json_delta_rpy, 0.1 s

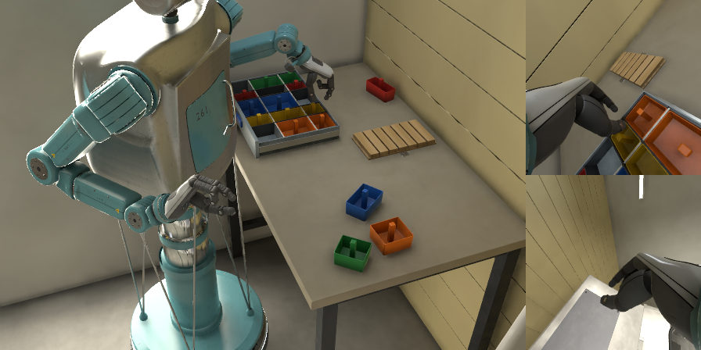R 307 -268 291, 99 1 -11, 11 0 99, 11, tips 15 28 125, 15 65 126, 6 43 74. L 259 467 115, 0 -1 -100, -88 -47 1, 11, tips 15 -28 125, 15 -66 126, 7 -43 71. Base. Camera 756 -1087 1107, -32 71 -62, 92 39 -3

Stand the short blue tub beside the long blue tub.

{"left": {"position": {"x": 12.4, "y": -17.8, "z": -0.3}, "rotation": {"roll": 0.1, "pitch": 0.0, "yaw": -6.4}}}
